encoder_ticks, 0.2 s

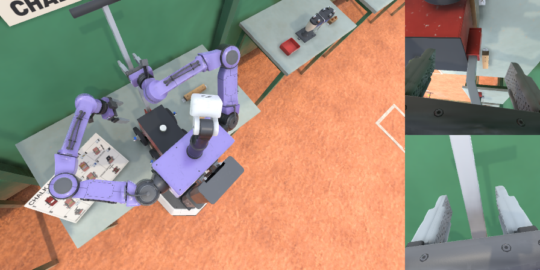R joints 143 27 73 119 23 102 68, 521 -51 534, 98 -11 -17, -11 -99 0, 60. L joints 106 47 81 101 -23 -87 -38, 463 80 294, -21 -53 -82, 93 -36 0, 94. Torso joints 744. Base. Camera -37 225 1321, 13 -33 -93, -70 -70 15
3678,2354,2882,3400,2315,3208,2827,60,3252,2586,2971,3194,1791,1055,1621,94,744,0,0,2048

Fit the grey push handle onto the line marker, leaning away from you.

3680,2353,2883,3403,2316,3211,2827,60,3280,2612,2973,3182,1834,1001,1627,94,744,0,0,2048
